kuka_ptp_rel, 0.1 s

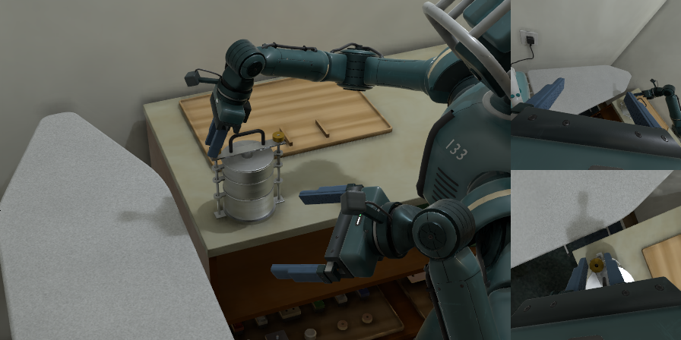R joints 61 44 -46 97 61 -95 -155, 555 -248 188, 35 8 -93, 23 -97 0, 31. L joints 15 71 44 136 -85 82 39, 362 312 450, 84 -36 -40, -27 -92 28, 110. Torso joints 432. Base. Camera 333 1161 1199, 8 -79 -60, -100 -8 -2

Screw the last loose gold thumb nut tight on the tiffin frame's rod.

R: PTP_REL {A1 3.01, A2 -1.17, A3 -2.98, A4 -3.64, A5 2.43, A6 -2.14, A7 -0.25}
L: PTP_REL {A1 0.03, A2 0.04, A3 0.01, A4 0.04, A5 0.03, A6 0.00, A7 0.07}
